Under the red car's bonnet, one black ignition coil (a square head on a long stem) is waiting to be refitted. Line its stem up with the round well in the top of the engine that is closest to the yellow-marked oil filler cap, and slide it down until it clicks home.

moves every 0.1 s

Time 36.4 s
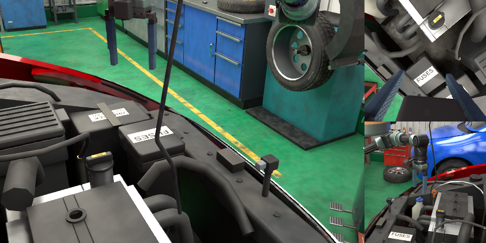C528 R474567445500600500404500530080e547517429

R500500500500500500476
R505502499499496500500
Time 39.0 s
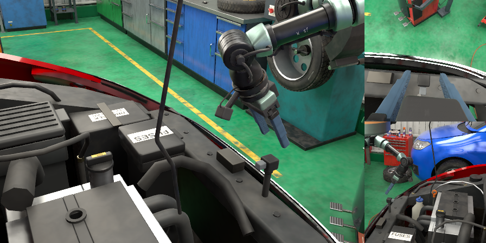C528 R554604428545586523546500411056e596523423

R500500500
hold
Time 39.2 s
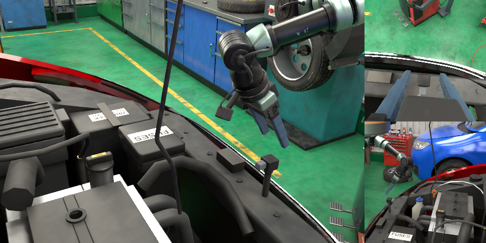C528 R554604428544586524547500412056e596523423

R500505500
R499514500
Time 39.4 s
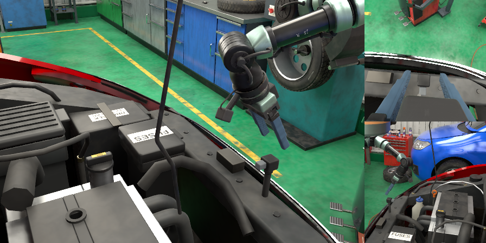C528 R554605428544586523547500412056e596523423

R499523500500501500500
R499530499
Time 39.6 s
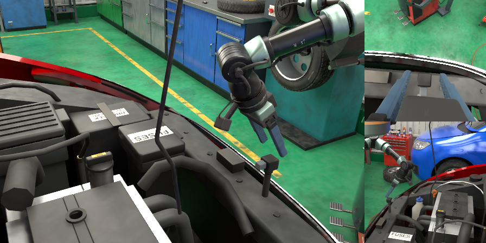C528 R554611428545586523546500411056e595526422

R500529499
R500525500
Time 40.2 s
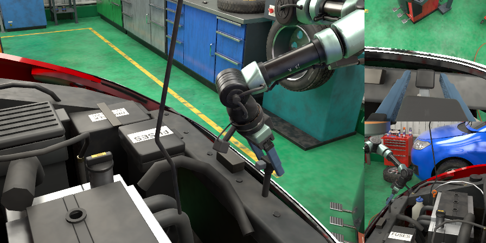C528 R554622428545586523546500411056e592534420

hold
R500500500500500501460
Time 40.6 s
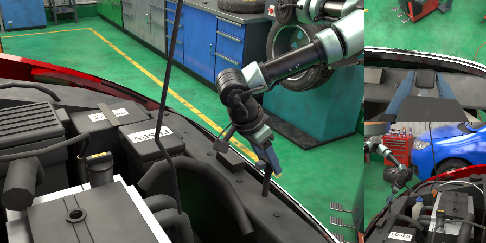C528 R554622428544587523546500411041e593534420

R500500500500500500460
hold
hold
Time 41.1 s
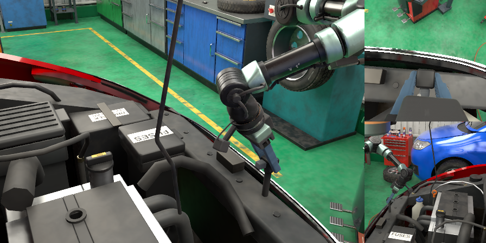C528 R553621428544587523546500411032e593534420

R499478499
R498466498
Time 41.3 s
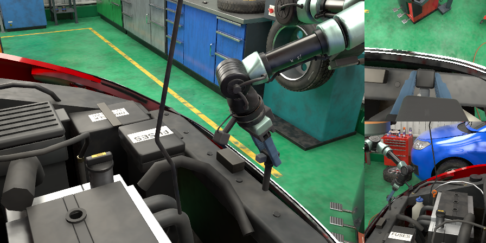C528 R553617428544587523546500411032e593531421

R495458498
R492454497
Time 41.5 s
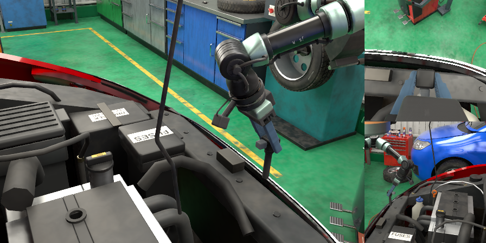C528 R552606428544587523546500411032e594526422

R490455496
R490463496
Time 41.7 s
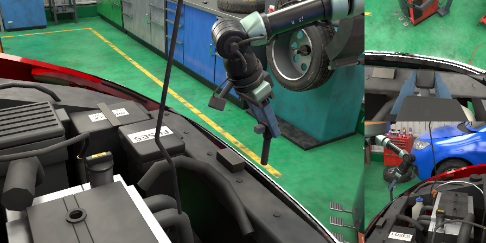C528 R549596427544587523546500411032e593520424

R492474496
R495486498
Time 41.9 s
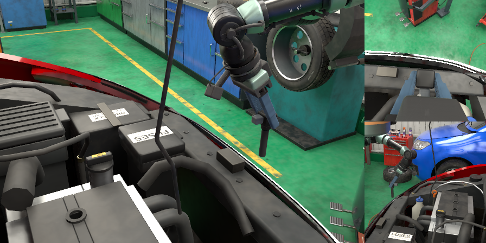C528 R548591426544587523546500411032e592518424

hold
hold
hold
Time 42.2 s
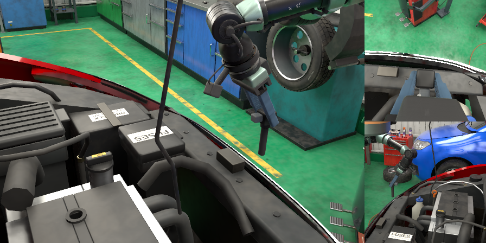C528 R548591426544587523546500411032e591517424

hold
R491497497500507500500
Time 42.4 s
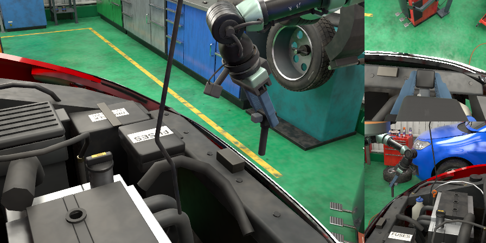C528 R547591426545587523545500411032e591517424

R481494493500514500500
R472492490500520500500
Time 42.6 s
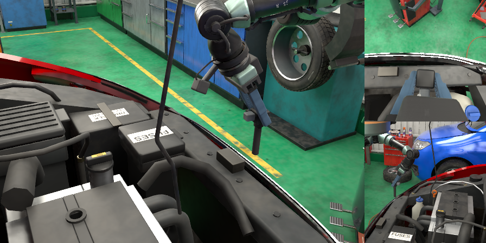C528 R542589424547586517533500406032e586517423

R466491489500524500500
R461489487499528500500
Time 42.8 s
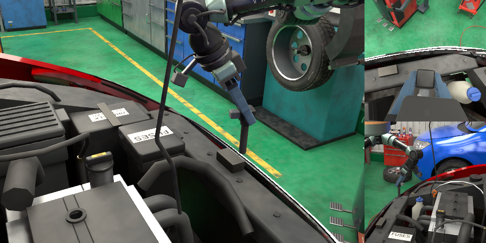C528 R534587421550586507514500401032e578517423

R458488486499530500500
R457488486500531500500
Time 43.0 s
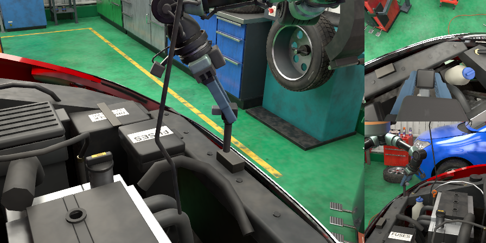C528 R524584418550586495490500400032e569517423

R456488485500531501500
R456489485500531501500
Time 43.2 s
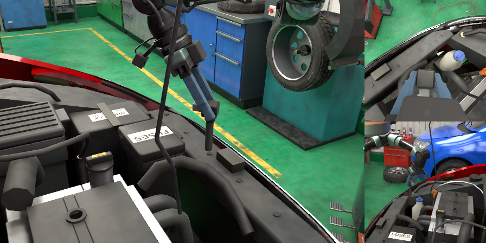C528 R517582416548587486472500404032e561517424

R455490484500531500500
R455490483500531500500
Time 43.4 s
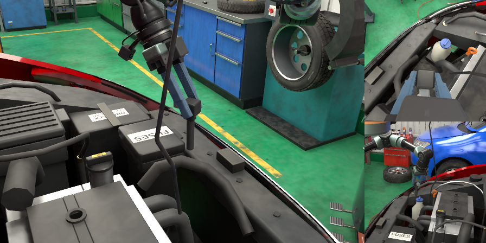C528 R504580412542587473446501416032e554517426

R455491482499531501500
R455492481499531501500
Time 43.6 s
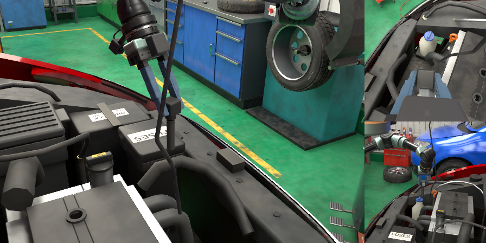C528 R494578408534587464427500431032e549517428

R455493480500531500500
R455495478500532500500
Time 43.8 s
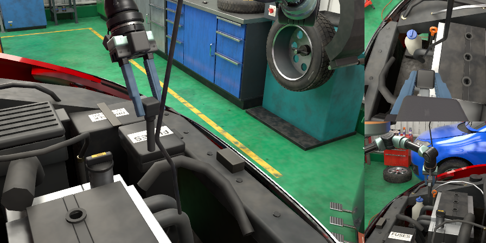C528 R484576403525587457413501451032e544517430

R455498476500532501500
R458501473500531501500
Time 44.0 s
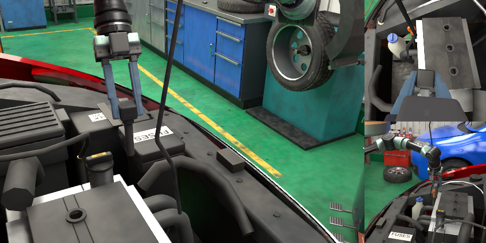C528 R477576400517587453406501467032e541519431

R460505471500531501500
R462511471500532501500
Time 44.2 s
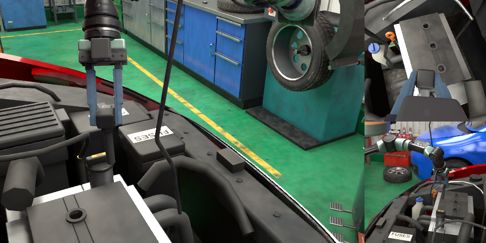C528 R468577393506587451400501490032e539521432

R465515472499530501500
R471517477499525501500
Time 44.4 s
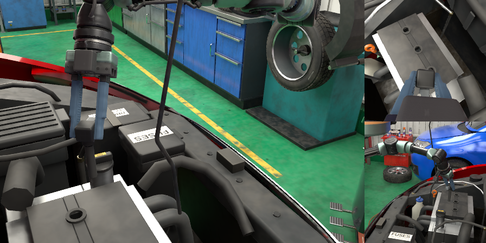C528 R460581387494587451401501513032e538524431

R478518483500519501500
R485516488500511501500
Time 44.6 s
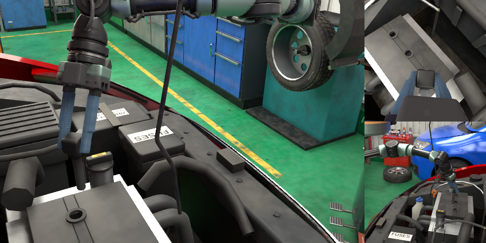C528 R454586383486587453405500530032e537528431

R492512492
R497506496
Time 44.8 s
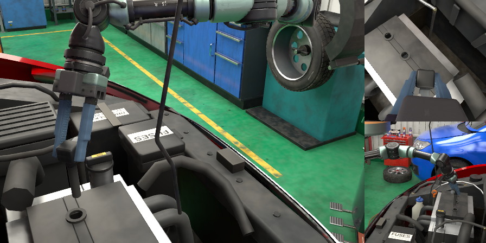C528 R453588382485587453405500531032e535530431

R499501499
hold
hold
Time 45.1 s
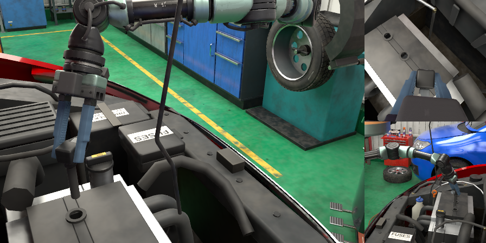C528 R452588382484587453405500531032e535531432

R500508495499500501500
R499516491
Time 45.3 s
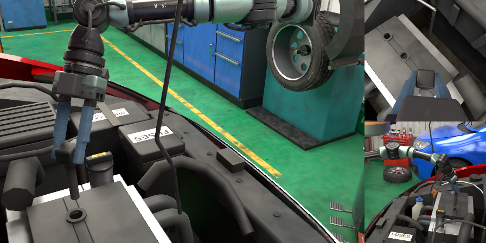C528 R452589381484586452405500531032e535531431

R499517493
R500514498
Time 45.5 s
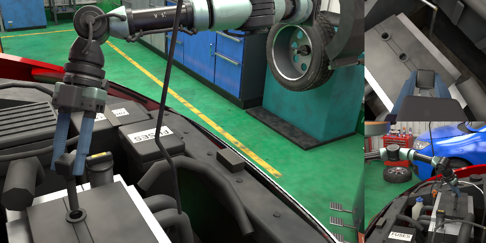C528 R452593379484586452405500531032e534534431

R500512501
R500509501
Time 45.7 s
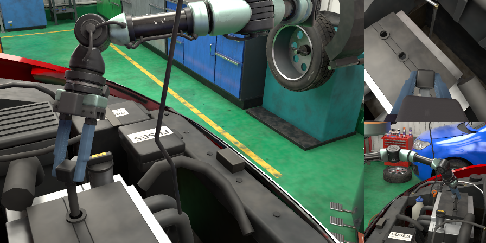C528 R452596379484586452405500531032e534535431

R500508500
R500507500
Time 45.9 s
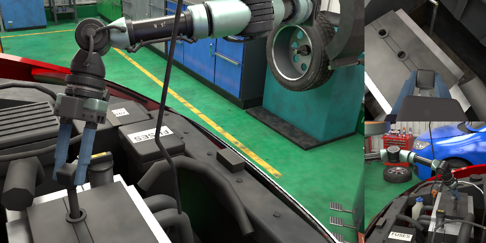C528 R452598379484586452405500531032e534536431

hold
R500500500
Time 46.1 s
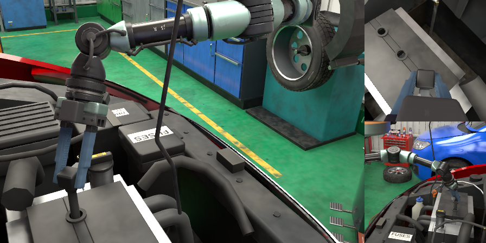C528 R452599379484586452405500531032e534537431

hold
hold
R500507500
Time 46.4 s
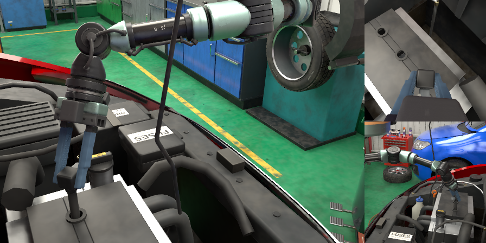C528 R452599379484586452405499531032e534537431

R500516500
R500521501
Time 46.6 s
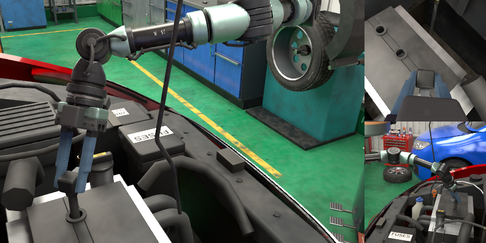C528 R452602379484586452405499531032e534538431

R501523501
R500521500
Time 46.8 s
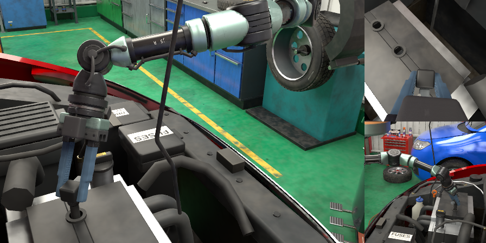C528 R452608379484586452405499531032e534541431

R500519500
R500515501
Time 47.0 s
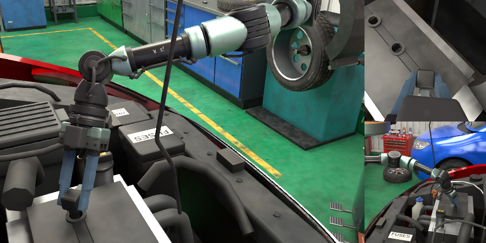C528 R452612379484586452405499531032e533543432

R500513501
R500511500
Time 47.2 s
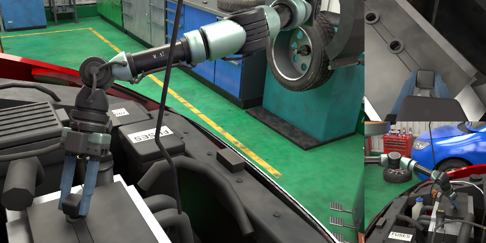C528 R452614379484586452405500531032e533544432

R500515500
R500517500
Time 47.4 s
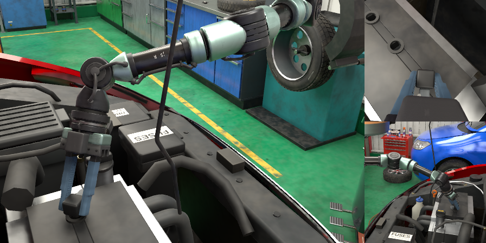C528 R452615379484586451405499531032e532545432

R500517500
R500518500
R500517500
R500512500
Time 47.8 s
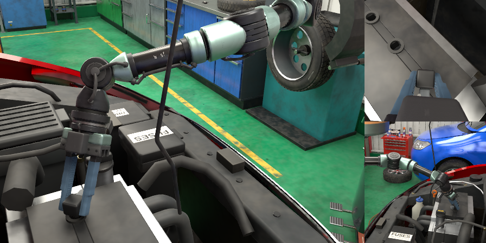C528 R452615379483586451405499531032e532545432

R500507500
R500502500
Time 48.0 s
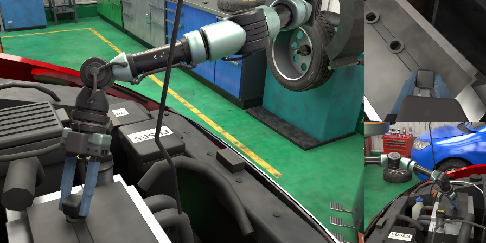C528 R452615379484586452405500531032e533545432

R500499500
R500498500
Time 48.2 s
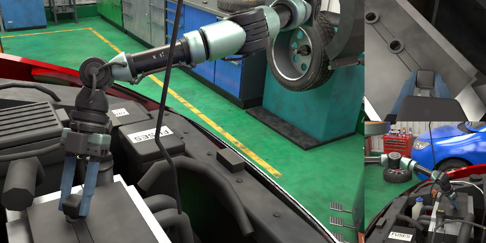C528 R452615379484586452405500531032e533545432

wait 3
R500497500
R499496500
hold
hold
R499496500500500501525
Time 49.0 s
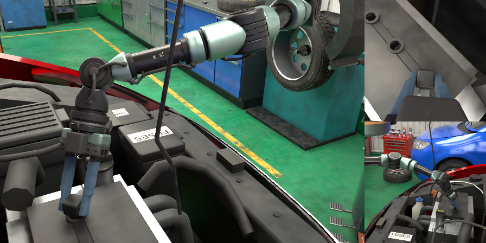C528 R452615379484586452405500531032e533544432

hold
hold
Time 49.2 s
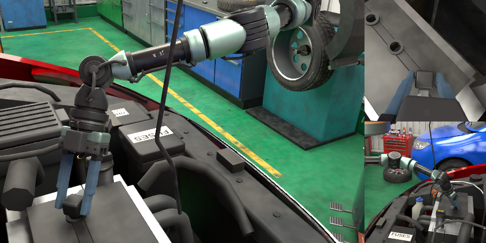C528 R452613379483586451405499531049e533544432

hold
hold
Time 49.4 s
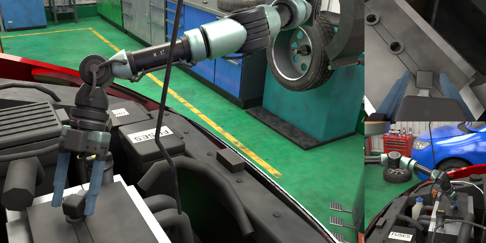C528 R452613379483586452405499531057e533544432

hold
R501496501
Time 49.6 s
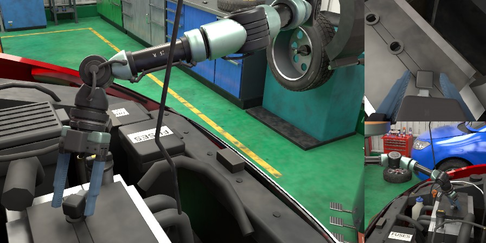C528 R452614379483586452405499531057e533544432

R501487501
R501476503
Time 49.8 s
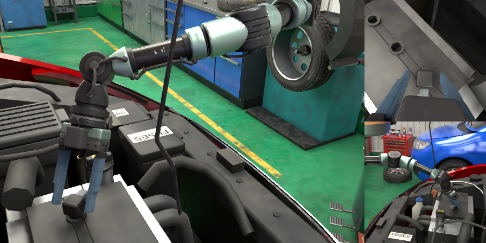C528 R452611379483586452405499531057e534542431

R502468507
R504462511
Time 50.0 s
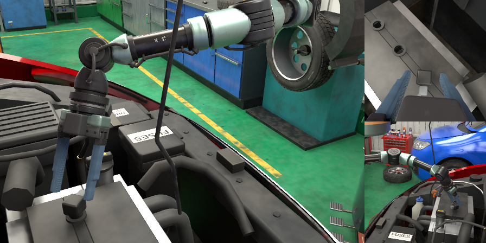C528 R452606380483586452405499531057e535538430

R505460514
R506464515
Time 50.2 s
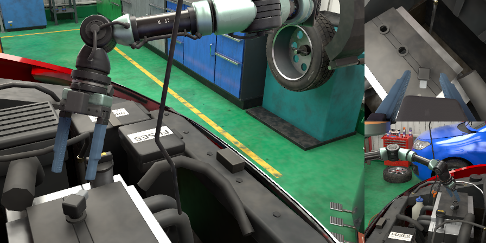C528 R453595384483586452405499531057e538532429

R505472514
R503483510
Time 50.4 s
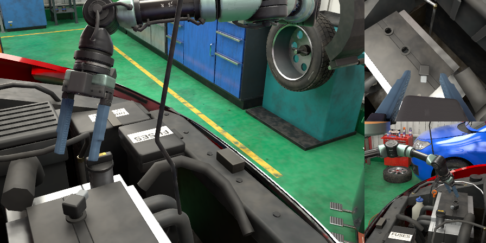C528 R454589386483586452405499531057e540528429

R501493504
hold
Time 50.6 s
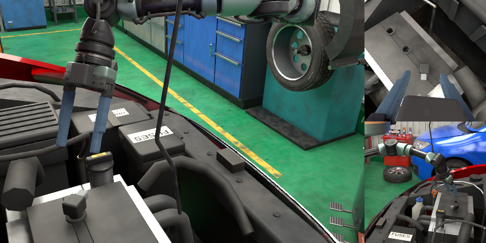C528 R455586388483586452405499531057e540527429

hold
hold
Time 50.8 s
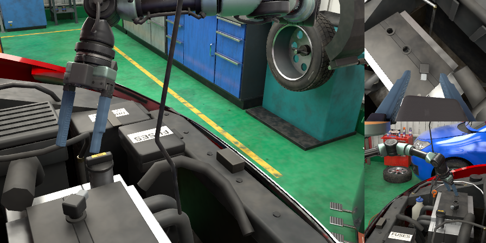C528 R455586388483586452405499531057e540527429

hold
hold
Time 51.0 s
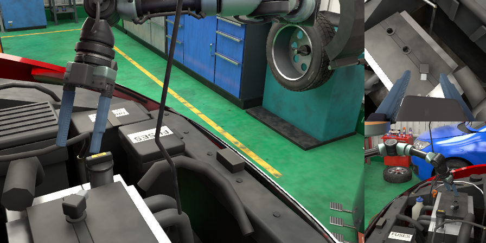C528 R455586388483586452405499531057e540527429

hold
hold
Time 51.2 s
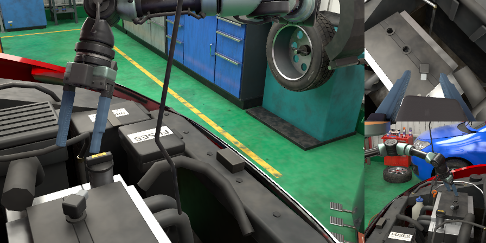C528 R455586388483586452405499531057e540527429

hold
hold
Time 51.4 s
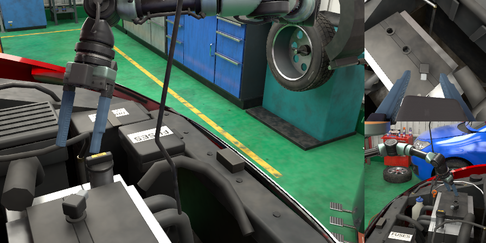C528 R455586388483586452405499531057e540527429

hold
hold
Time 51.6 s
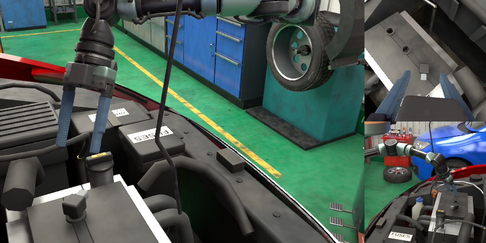C528 R455586388483586452405499531057e540527429

hold
hold
